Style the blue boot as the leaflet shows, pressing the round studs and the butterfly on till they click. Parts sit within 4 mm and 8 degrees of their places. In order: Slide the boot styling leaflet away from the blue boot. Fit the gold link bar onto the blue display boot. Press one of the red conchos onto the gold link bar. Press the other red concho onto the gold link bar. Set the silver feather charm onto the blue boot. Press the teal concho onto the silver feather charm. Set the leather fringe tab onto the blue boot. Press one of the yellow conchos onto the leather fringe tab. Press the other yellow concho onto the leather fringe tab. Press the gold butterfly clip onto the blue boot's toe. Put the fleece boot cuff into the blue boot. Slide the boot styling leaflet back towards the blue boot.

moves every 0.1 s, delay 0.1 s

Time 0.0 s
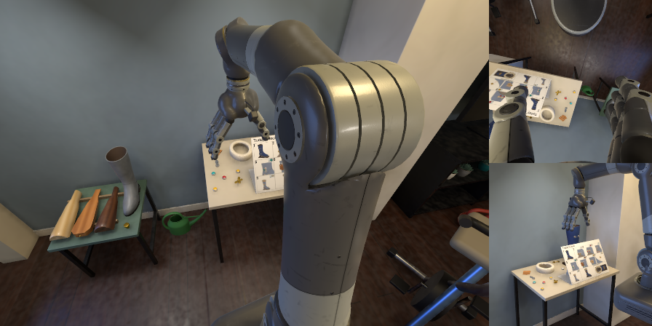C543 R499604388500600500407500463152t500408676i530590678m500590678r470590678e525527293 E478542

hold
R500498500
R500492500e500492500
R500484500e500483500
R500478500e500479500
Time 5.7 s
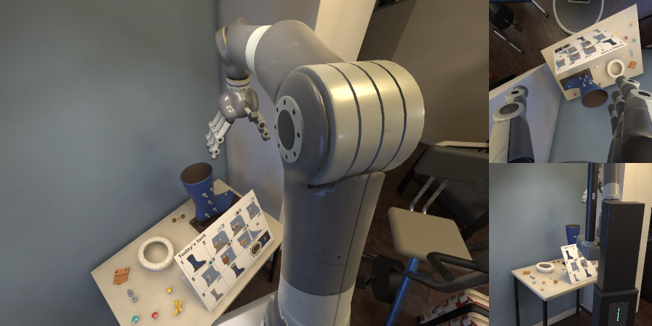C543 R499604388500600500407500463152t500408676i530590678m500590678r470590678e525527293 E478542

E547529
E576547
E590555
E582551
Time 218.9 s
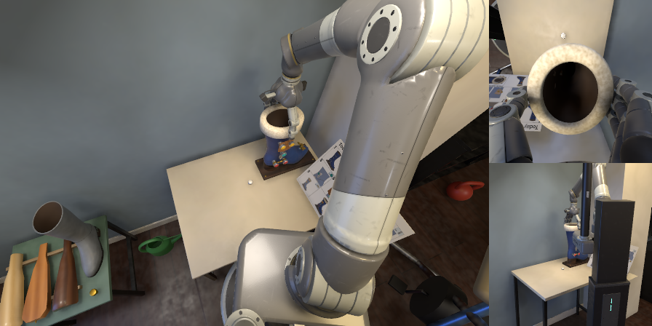C559 R539658395500600500464500593142t500416676i530577678m500581679r470576678e554536313 E505559

Rt500500501i500500501m500500501r500500501
Rt500499500i500502500m500502500r500502500
Rt500498500i500503500m500503500r500503500
Rt500497500i500503500m500504500r500503500
Rt500493500i500509500m500505500r500509500
R500500500t500495501i500507501m500504500r500506501
Rt500496500i500507500m500503499r500507500
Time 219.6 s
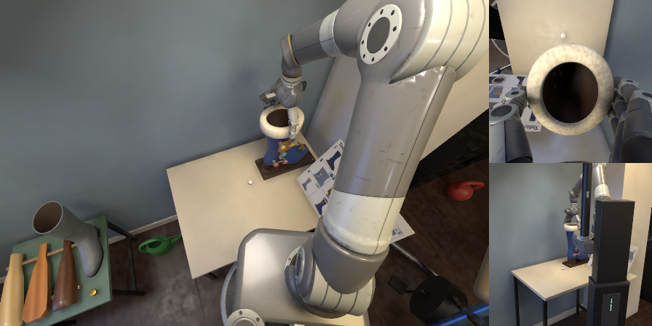C559 R539658395500600500464500593152t500411675i530583678m500587679r470583678e554536313 E505559

Rr500504500
hold
Ri500501500r500501500
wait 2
R500496500
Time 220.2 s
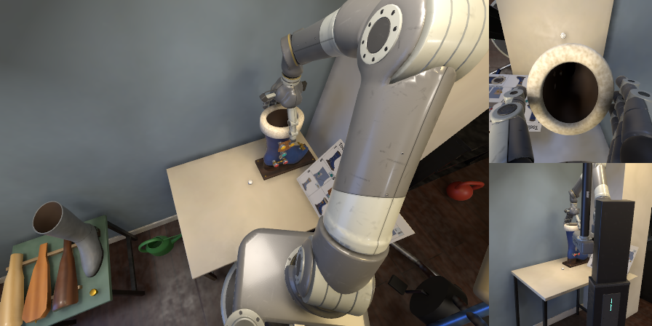C559 R539658395500600500464500593152t500407675i530591678m500590678r470590678e554536313 E505559

R500491500
R500486500
R500484500t500506501i500495500m500496500r500496500
R500483500t500513501i500488500m500488500r500488500
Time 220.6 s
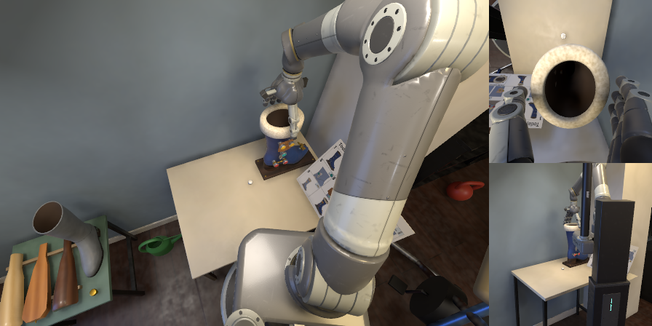C559 R539654395500600500464500593152t500407675i530591678m500590678r470590678e553535311 E505559

R501481500t500512500i500489500m500488500r500489500
R502478498499504500500t500510499i500490499m500489499r500489499
R506476496499508500500t500507499i500490499m500489499r500489499
R516480492500513500500t500506500i500489500m500488500r500489500
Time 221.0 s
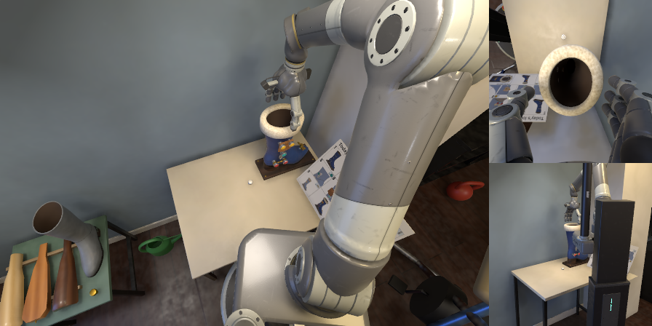C559 R540643394500600500469500595127t500422676i530573678m500572678r470573678e553531306 E505559

R527487486500517500500t500506500i500488500m500487500r500488500
R537496479499518500500t500507500i500488500m500487500r500487500
R543503476499518500500t500508500i500488500m500488500r500488500
R544506474500518501500t500509499i500488500m500487500r500488500
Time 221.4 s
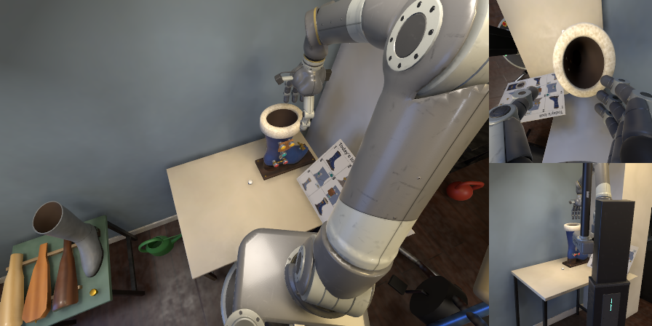C559 R553640387500600500493500600106t500429676i530560678m500558678r470559678e554528300 E505559

R543506474500518501500t500510499i500488500m500488500r500488500
R542505475500518500500t500510500i500488500m500488500r500488500
R540505476500518500500t500511500i500488500m500488500r500488500
R539507477500518501500t500511500i500488500m500495500r500489500
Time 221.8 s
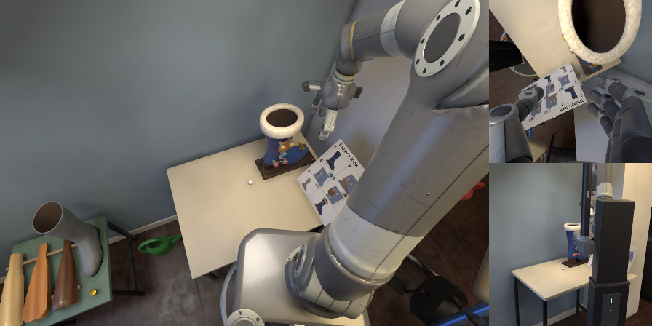C559 R572643376499600500521500598081t500439676i530546678m500543678r470545678e556525292 E505559

R539509478500518501500t500511500i500495500m500495500r500495500
R539512478499519500500t500512500i500495500m500496500r500496500
R539515477499518500500t500512500
R539519475500518500500t500512500
